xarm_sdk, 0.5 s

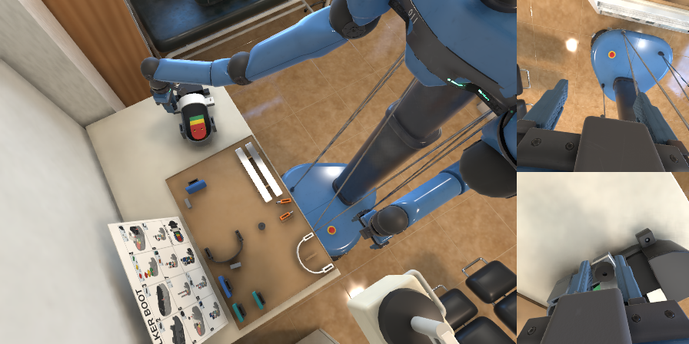R 534 -584 90, 0 0 -100, -59 -81 0, 34. L 165 216 104, 0 0 -100, 0 -100 0, 94. Base. Camera 546 169 1121, -16 -30 -94, -87 50 -1
right.set_servo_cartesian([533.6, -584.4, 90.3, -180.0, 0.0, -36.2])
right.set_gripper_position(308)
left.set_servo_cartesian([165.5, 215.6, 104.5, -180.0, 0.0, 0.0])
left.set_gripper_position(850)
base.move(0.0, 0.0, 0.0)

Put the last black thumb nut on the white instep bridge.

right.set_servo_cartesian([534.2, -576.8, 118.4, -179.9, 0.0, -36.2])
left.set_servo_cartesian([165.5, 215.7, 104.5, -180.0, 0.0, 0.0])
base.move(-0.1, -0.1, 0.0)
